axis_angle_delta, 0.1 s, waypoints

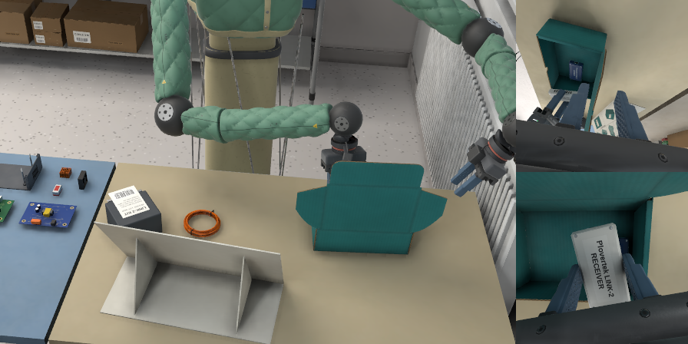R 738 215 987, 25 3 -97, 12 -99 0, 51. L 863 470 1107, -8 -50 -87, 99 -11 -3, 34. Base. Camera 2065 -174 2147, -77 9 -63, 9 100 4

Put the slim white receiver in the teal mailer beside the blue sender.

right position: 0.3 2.8 0.0; rotation: 0.05 -0.14 -0.99 3.6; gripper: 4.2
left position: 0.0 0.0 0.1; rotation: 0.97 -0.24 -0.05 0.6
base: 0.0 0.0 0.0
